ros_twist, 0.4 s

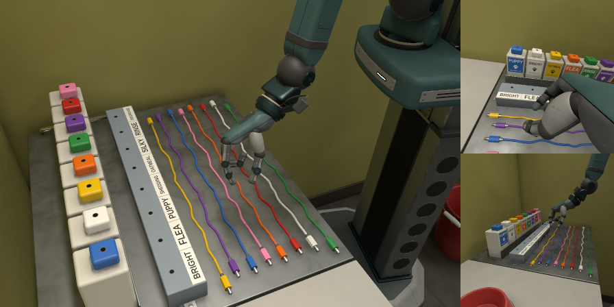R 509 279 171, 4 50 -86, 99 -11 -2, 12, tips 15 28 124, 15 66 126, 6 44 74. Base. Camera 636 862 726, -13 -76 -64, -99 16 1

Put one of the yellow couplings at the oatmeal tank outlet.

twist: {linear: {x: 0.074, y: 0.170, z: -0.118}, angular: {x: -0.24, y: -0.24, z: 0.49}}
gripper: {position: 0.012}
thumb: {thumb_x: 0.000, thumb_y: 0.000, thumb_z: 0.000}
index: {index_x: 0.000, index_y: 0.000, index_z: 0.000}
middle: {middle_x: 0.000, middle_y: 0.000, middle_z: 0.000}
cmd_vel: {linear: {x: 0.000, y: 0.000}, angular: {z: 0.000}}
